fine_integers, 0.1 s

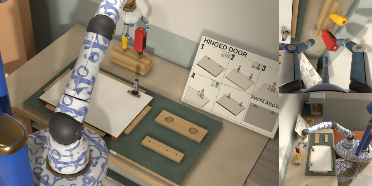R 674 235 246, 32 2 -95, 95 6 32, 67, tips 0 -41 147, 36 21 146, -36 21 147. Base. Camera -597 -817 1411, 57 46 -68, 65 -76 4
67438,23470,24577,19824,21157,3393,6655,0,-4083,14683,3605,2118,14614,-3557,2078,14680,0,0,0

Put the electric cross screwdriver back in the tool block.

63504,22139,26254,19965,21168,3987,6671,0,-4084,14688,3637,2127,14619,-3609,2135,14686,3,1,0
